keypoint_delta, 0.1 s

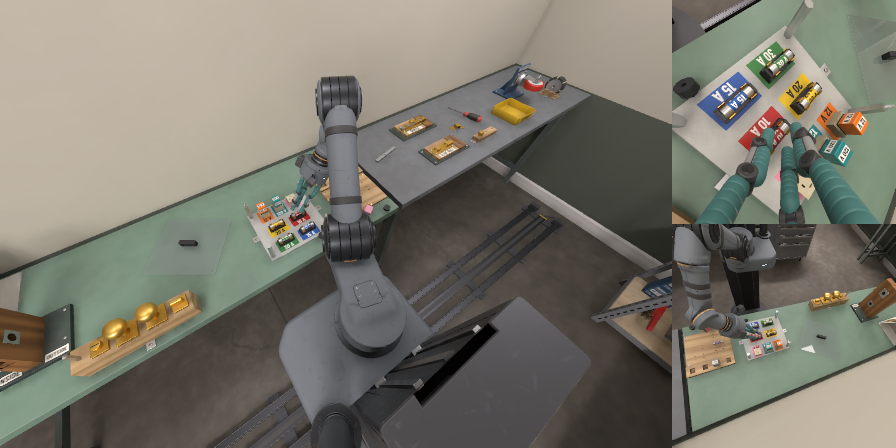R -145 693 556, -46 84 -30, -70 -55 -47, 25. Base. Camera 753, 0 82 57, 100 0 0

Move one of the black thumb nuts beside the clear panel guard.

R500499500500500500500500500
